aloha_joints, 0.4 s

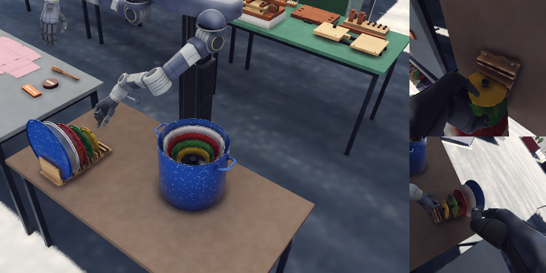R joints 86 93 -60 91 107 -94 -24, 401 -403 521, -11 -8 -99, 81 56 -14, 19, tips 51 87 76, 21 120 117, 4 123 122, -13 124 115, -30 109 99. L joints -16 66 -116 74 20 -63 2, 448 -134 167, 84 30 -46, 1 83 56, 25, tips 15 -19 125, 15 -74 125, 7 -43 74, -10 -40 66, -22 -39 60. Torso joints 670. Base. Camera 1377 1083 1345, -64 -43 -64, -59 81 5
[-0.287, 1.160, -2.019, 1.297, 0.342, -1.097, 0.029, 0.26, 0.015, -0.019, 0.125, 0.015, -0.074, 0.125, 0.007, -0.043, 0.074, -0.010, -0.040, 0.066, -0.022, -0.039, 0.060, 1.506, 1.616, -1.041, 1.593, 1.864, -1.641, -0.421, 0.20, 0.051, 0.087, 0.076, 0.021, 0.120, 0.117, 0.004, 0.123, 0.122, -0.013, 0.124, 0.115, -0.030, 0.109, 0.099, 0.670, 0.000, 0.000, 0.000]

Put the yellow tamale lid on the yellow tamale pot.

[-0.622, 0.976, -2.081, 0.801, 0.148, -0.994, 0.100, 0.26, 0.015, -0.018, 0.125, 0.015, -0.075, 0.126, 0.007, -0.043, 0.074, -0.010, -0.040, 0.065, -0.021, -0.039, 0.060, 1.504, 1.616, -1.042, 1.595, 1.863, -1.639, -0.418, 0.20, 0.051, 0.087, 0.076, 0.021, 0.120, 0.117, 0.004, 0.122, 0.122, -0.013, 0.124, 0.116, -0.030, 0.109, 0.099, 0.671, 0.000, 0.000, 0.000]
